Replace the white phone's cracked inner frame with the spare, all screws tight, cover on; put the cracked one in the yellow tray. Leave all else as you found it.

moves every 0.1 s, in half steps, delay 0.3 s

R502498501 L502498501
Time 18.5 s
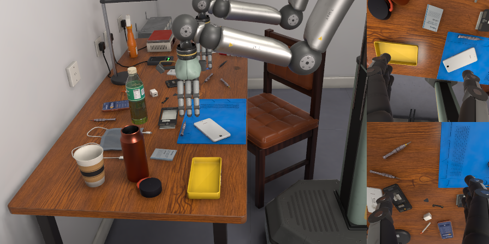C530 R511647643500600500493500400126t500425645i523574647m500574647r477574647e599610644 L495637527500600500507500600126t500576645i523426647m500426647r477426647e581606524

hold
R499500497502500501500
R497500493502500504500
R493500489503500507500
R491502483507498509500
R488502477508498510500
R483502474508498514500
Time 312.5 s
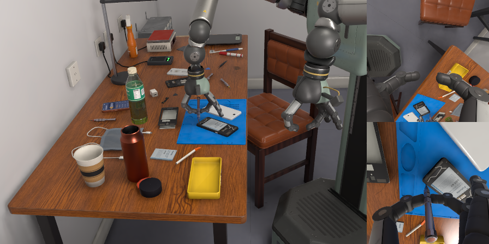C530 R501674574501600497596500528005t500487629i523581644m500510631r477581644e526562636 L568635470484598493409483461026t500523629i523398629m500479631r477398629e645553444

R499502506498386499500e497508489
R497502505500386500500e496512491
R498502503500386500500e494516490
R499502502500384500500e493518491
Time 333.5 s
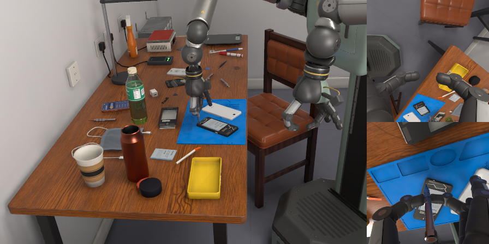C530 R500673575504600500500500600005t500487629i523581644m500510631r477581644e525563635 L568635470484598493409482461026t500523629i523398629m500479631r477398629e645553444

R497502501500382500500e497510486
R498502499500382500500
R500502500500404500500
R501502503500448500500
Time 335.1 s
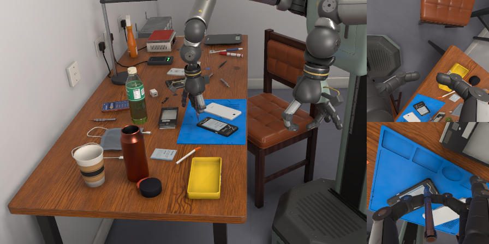C530 R500672575504600501483500599005t500487629i523581644m500510631r477581644e524570638 L568635470484598493409482461026t500523629i523398629m500479631r477398629e645553444

R504500498500618500500
R504500498500620500500e498520508
R504498498502618501500
R502498497502618501500e498514503
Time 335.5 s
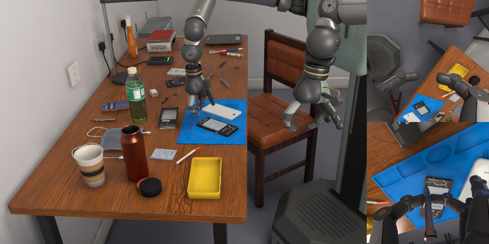C530 R501672575503600497566500575005t500487629i523581644m500510631r477581644e523575642 L568635470484598493409482461026t500523629i523398629m500479631r477398629e645553444

R502498497500620500500e499502497
R501498498500618500500
R499498497500618500500e500494493
R498500499500620500500e499494486
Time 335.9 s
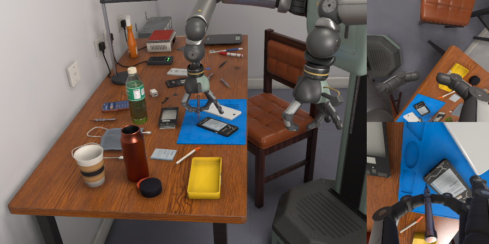C530 R501672574499600496599500486005t500487629i523581644m500510631r477581644e523577643 L568635470484598493409483461026t500523629i523398629m500479631r477398629e645553444

R497496498502618501500e500488481
R498498499500618500500e500490481
R497498501499620502500e500488484
R498498503500620500500e500490484
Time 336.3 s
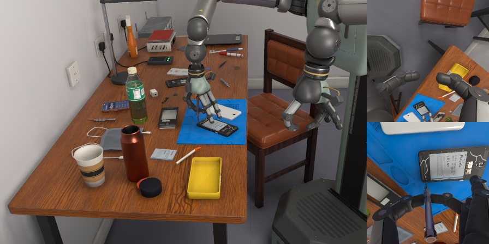C530 R500672573497600498551500414005t500487629i523581644m500510631r477581644e523576641 L568635470484598493409483461026t500523629i523398629m500479631r477398629e645553444

R498498503500618500500e500494481
R497498505500618500500e500494481
R497498505500620500500e499498486
R500498504500618500500
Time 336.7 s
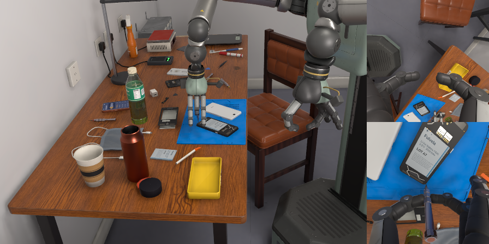C530 R499672574496600501465500406005t500487629i523581644m500510631r477581644e523573638 L568635470484598493409483461026t500523629i523398629m500479631r477398629e645553444

R501500505500618500500e499502490
R501500505502612501500
R502498504502568501500e500500493
R503498502499526502500
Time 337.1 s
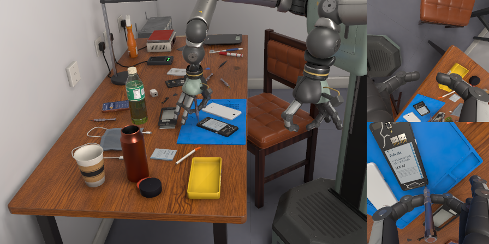C530 R499672575499600503409500459005t500487629i523581644m500510631r477581644e523574637 L568635470484598493409483461026t500523629i523398629m500479631r477398629e645553444

hold
R501498503
R501500503
R502508501
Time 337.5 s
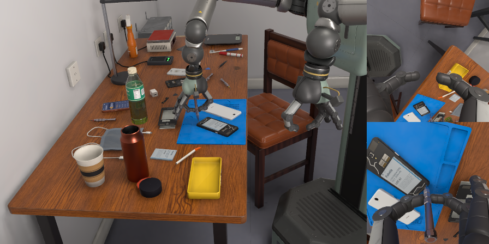C530 R499672575499600504401499489005t500487629i523581644m500510631r477581644e523573637 L568635470484598493409482461026t500523629i523398629m500479631r477398629e645553444

R503516499
hold
R503502502500492500500
R502504501500456500500
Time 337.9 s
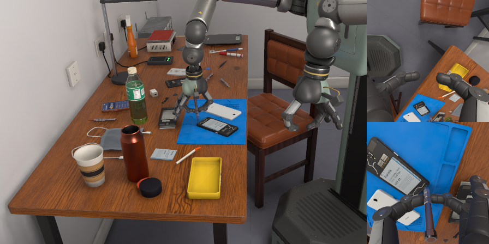C530 R499673575499600504401499488005t500487629i523581644m500510631r477581644e523575636 L568635470484598493409482461026t500523629i523398629m500479631r477398629e645553444

R502504501501418498500
R503504499501400498500e503480490
R503504499500396500500
R504504500500396500500
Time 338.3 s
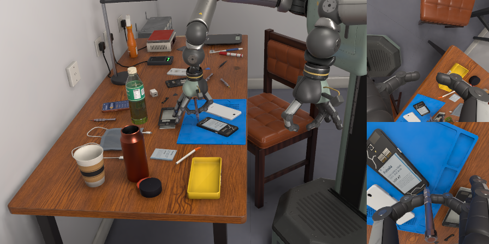C530 R499673574498600504414500450005t500487629i523581644m500510631r477581644e523573636 L568635470484598493409482461026t500523629i523398629m500479631r477398629e645553444

R504502500500394500500e504482500
R504504500498394499500
R504504500500394500500e500500507
R506502501500396500500
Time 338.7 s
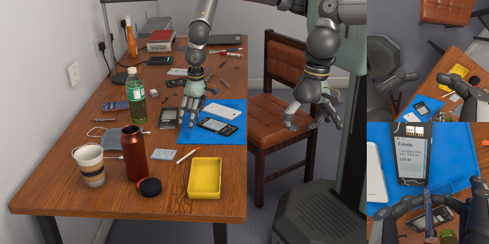C530 R499673574496600501464500407005t500487629i523581644m500510631r477581644e524569636 L568635470484598493409482461026t500523629i523398629m500479631r477398629e645553444

R505504503500394500500e500504504
R505504503500396500500e499506506
R505504503500396500500
R504504505500394500500e499508506
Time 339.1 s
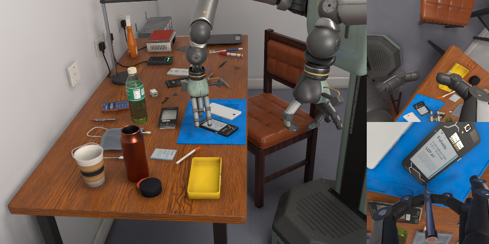C530 R500673573496600498541500409005t500487629i523581644m500510631r477581644e524568637 L568635470484598493409482461026t500523629i523398629m500479631r477398629e645553444

R504504505501402498500
R504504505501438498500
R502504504500476500500
hold
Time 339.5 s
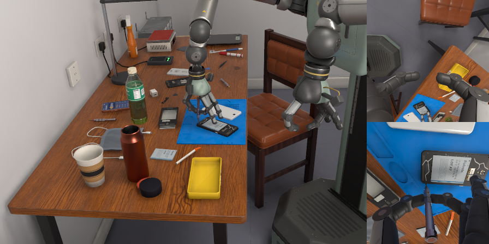C530 R501673574498600496592501461005t500487629i523581644m500510631r477581644e524568639 L568635470484598493409483461026t500523629i523398629m500479631r477398629e645553444

hold
R501492503
R501482503
R502482501
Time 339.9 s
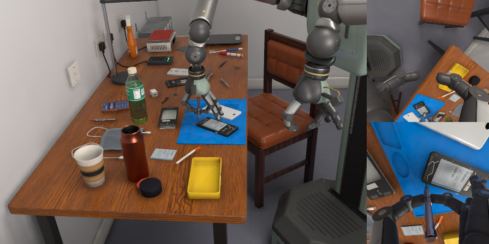C530 R501673574498600496596501471005t500487629i523581644m500510631r477581644e525567639 L568635470484598493409482461026t500523629i523398629m500479631r477398629e645553444

hold
hold
hold
hold
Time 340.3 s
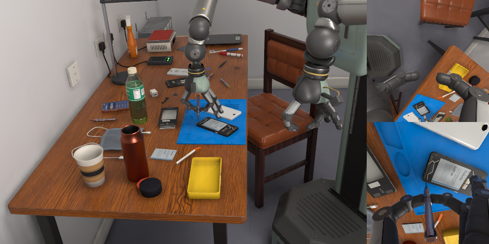C530 R501671574498600496596501471005t500487629i523581644m500510631r477581644e525566640 L568635470484598493409482461026t500523629i523398629m500479631r477398629e645553444

hold
R516496472500532500500
R533492445500564500500
R541492431500574500500
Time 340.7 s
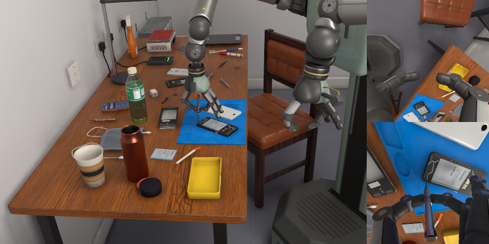C530 R501671574498600496596500471005t500487629i523581644m500510631r477581644e525566640 L568635470484598493409482461026t500523629i523398629m500479631r477398629e645553444

R540494433500574500500
R538500436500574500500e498514436
R539506437500576500500e500518433
R539508437500576500500e502524434
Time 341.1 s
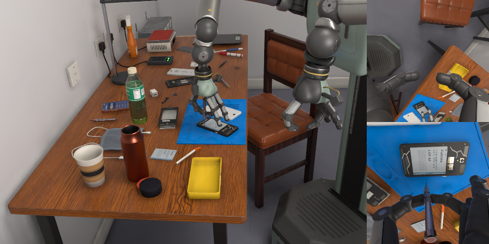C530 R508670560497600497569500428005t500487629i523581644m500510631r477581644e524569629 L568635470484598493409483461026t500523629i523398629m500479631r477398629e645553444

R537510441500574500500e506522436
R529510452499574502500e510508441
R520510466499572502500e509506454
R509506485500544500500e504506477
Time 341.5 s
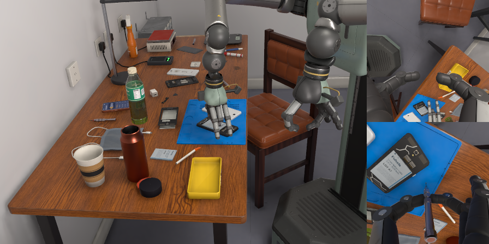C530 R516672546496600500520500402005t500487629i523581644m500510631r477581644e524573615 L568635470484598493409483461026t500523629i523398629m500479631r477398629e645553444

R503502499498514499500
hold
hold
R502498501
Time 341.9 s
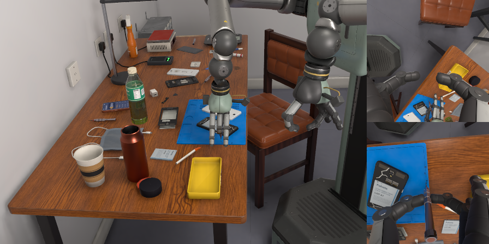C530 R518673541496600501486500401005t500487629i523581644m500510631r477581644e525574609 L568635470484598493409483461026t500523629i523398629m500479631r477398629e645553444

hold
hold
hold
R498502503
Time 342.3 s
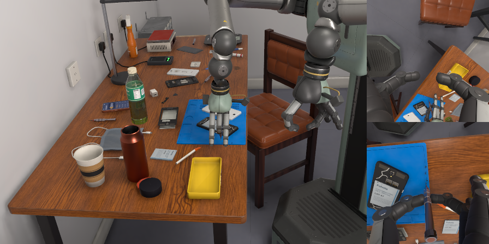C530 R518673541496600500486500401005t500487629i523581644m500510631r477581644e525574609 L568635470484598493409482461026t500523629i523398629m500479631r477398629e645553444

R495506504
R493506503
R495504501
R495502501
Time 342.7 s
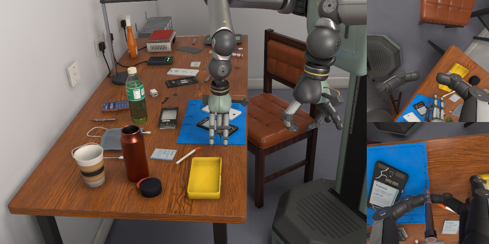C530 R518674542496600500486500401005t500487629i523581644m500510631r477581644e525574609 L568635470484598493409482461026t500523629i523398629m500479631r477398629e645553444

R493502503
R493502503
R495500504
R497498501
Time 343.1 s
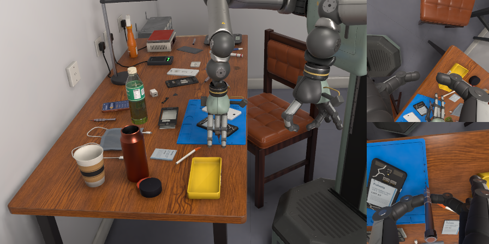C530 R516675541496600500486500401005t500487629i523581644m500510631r477581644e525575609 L568635470484598493409482461026t500523629i523398629m500479631r477398629e645553444

R498498499
R499498497
R499498497
R499498497
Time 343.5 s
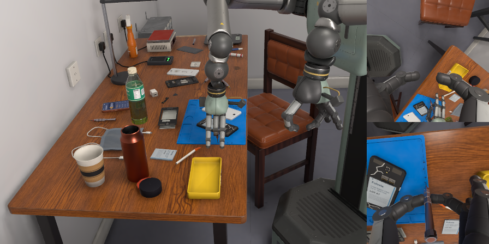C530 R515675541496600500486500401005t500487629i523581644m500510631r477581644e525575609 L568635470484598493409483461026t500523629i523398629m500479631r477398629e645553444

R499496497
R499492497
R499486502
R497486512
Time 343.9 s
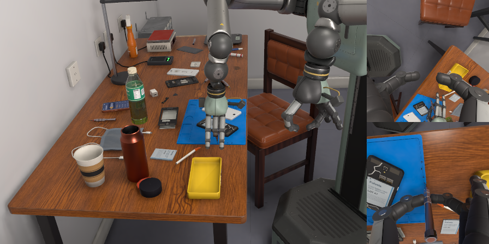C530 R515675540496600500486500401005t500487629i523581644m500510631r477581644e525575608 L568635470484598493409483461026t500523629i523398629m500479631r477398629e645553444

R497488521
R499492518
hold
hold
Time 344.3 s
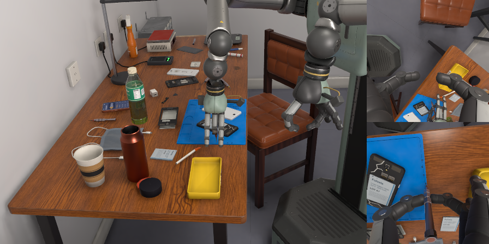C530 R514673542496600500486500401005t500487629i523581644m500510631r477581644e525574610 L568635470484598493409482461026t500523629i523398629m500479631r477398629e645553444

hold
hold
hold
R517502499500502500500
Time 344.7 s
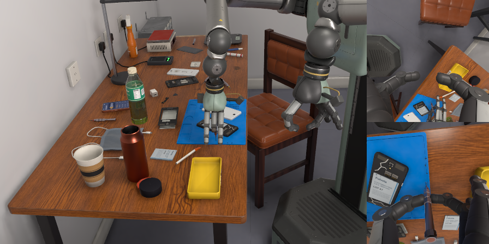C530 R514672542496600500486500401005t500487629i523581644m500510631r477581644e525574611 L568635470484598493409483461026t500523629i523398629m500479631r477398629e645553444

R531506495
R525504496
hold
hold
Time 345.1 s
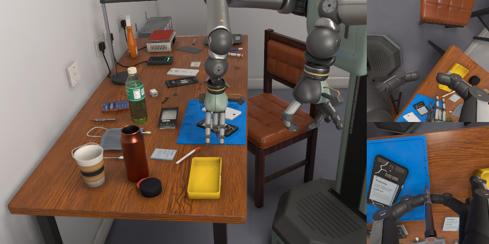C530 R518673542496600501486500401005t500487629i523581644m500510631r477581644e525574610 L568635470484598493409483461026t500523629i523398629m500479631r477398629e645553444

hold
hold
hold
R499502502
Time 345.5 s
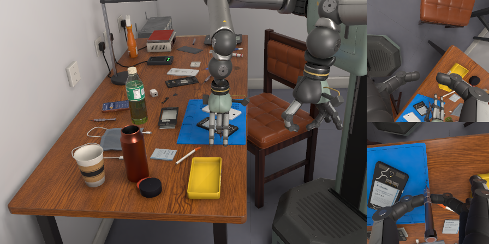C530 R518673541496600501486500401005t500487629i523581644m500510631r477581644e525575610 L568635470484598493409482461026t500523629i523398629m500479631r477398629e645553444

R495506504
R495506504
R493502503
R495502501
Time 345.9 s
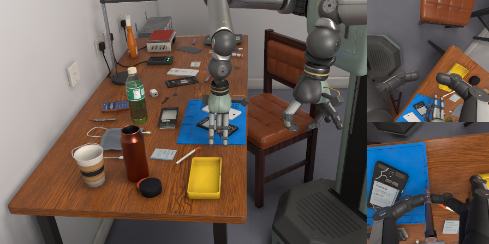C530 R518674542496600501486500401005t500487629i523581644m500510631r477581644e525575610 L568635470484598493409482461026t500523629i523398629m500479631r477398629e645553444

R495502501
R493500503
R493498503
R497498501
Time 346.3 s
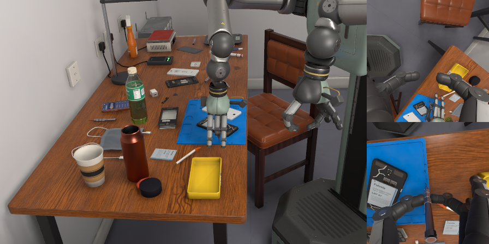C530 R516675542496600501486500401005t500487629i523581644m500510631r477581644e525576609 L568635470484598493409482461026t500523629i523398629m500479631r477398629e645553444

R499500497
R499500497
R499498497
R499498497
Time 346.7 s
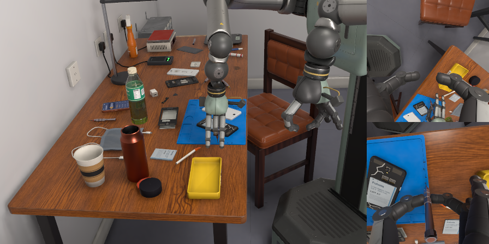C530 R515675541496600501486500401005t500487629i523581644m500510631r477581644e525576609 L568635470484598493409482461026t500523629i523398629m500479631r477398629e645553444

R499496497
R498492499
R499486502
R497486512
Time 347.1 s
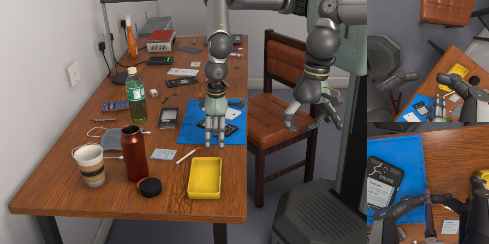C530 R515675540496600501486500401005t500487629i523581644m500510631r477581644e525576608 L568635470484598493409483461026t500523629i523398629m500479631r477398629e645553444

R497486521
R499492518e499490509
hold
hold
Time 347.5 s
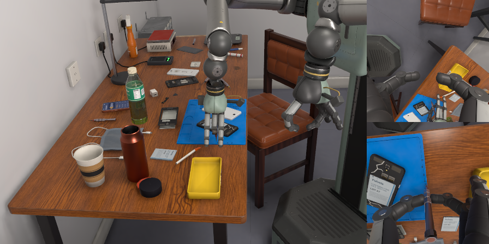C530 R514673542496600500486500401005t500487629i523581644m500510631r477581644e525574610 L568635470484598493409483461026t500523629i523398629m500479631r477398629e645553444

hold
R495492544501526503500e496488530
R490486587501554503500e491478569
R488482607500566500500e490484592
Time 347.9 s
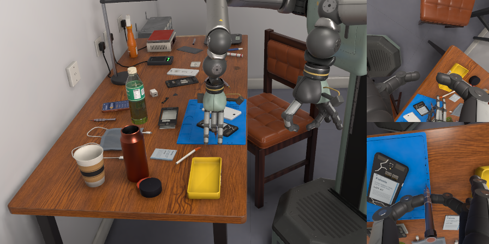C530 R514672543496600501484500401005t500487629i523581644m500510631r477581644e525573610 L568635470484598493409483461026t500523629i523398629m500479631r477398629e645553444

R491484606498566499500e493496594
R491492597500564500500e500494579
R491500590502566501500e505490570
R493504586500566500500e506500569
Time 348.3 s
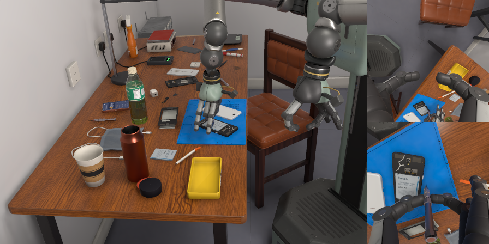C530 R512669563496600502445499417005t500487629i523581644m500510631r477581644e523570629 L568635470484598493409482462026t500523629i523398629m500479631r477398629e645553444

R494506585500566500500e507510571
R494508564500564500500e504516551
R496510542500560500500e502518529
R499506518500538500500
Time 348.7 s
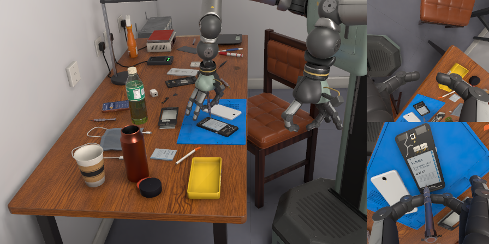C530 R510671584497600504409499459005t500487629i523581644m500510631r477581644e525570645 L568635470484598493409482461026t500523629i523398629m500479631r477398629e645553444

R501502505
hold
hold
R502508501
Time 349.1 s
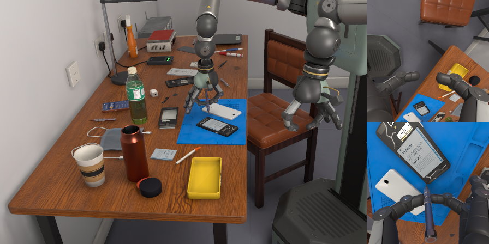C530 R509672587499600504402499481005t500487629i523581644m500510631r477581644e525572650 L568635470484598493409483461026t500523629i523398629m500479631r477398629e645553444

R502516501
hold
R502502501500492500500
R503502499500452500500
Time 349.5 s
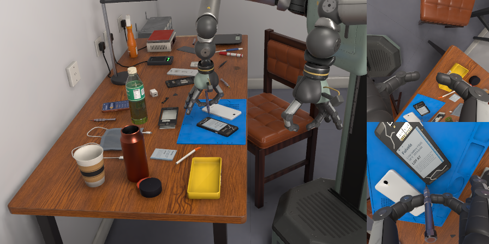C530 R510674587499600504402499481005t500487629i523581644m500510631r477581644e525573650 L568635470484598493409482461026t500523629i523398629m500479631r477398629e645553444

R501502498500406500500e502486489
R502502497500384500500
R504502498500380500500
R505502499500378500500e504486498
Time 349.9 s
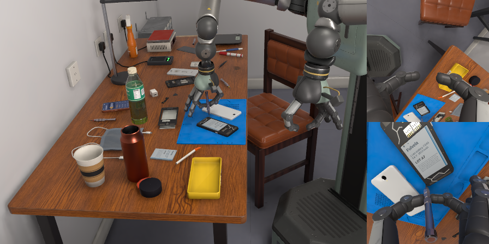C530 R510674587497600504414500448005t500487629i523581644m500510631r477581644e525571649 L568635470484598493409483461026t500523629i523398629m500479631r477398629e645553444

R504502500500378500500
R504502500500380500500
R506502501501380498500e500506512
R506502501499380497500
